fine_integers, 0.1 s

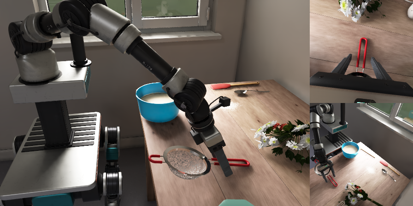R 413 599 23, 1 42 -91, 100 6 4, 76. Camera 988 308 579, -87 12 -48, 15 99 -1
41330,59930,2300,-19250,-20573,-4676,7600

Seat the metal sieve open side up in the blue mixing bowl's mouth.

41309,59922,2306,-19347,-20497,-4696,3600
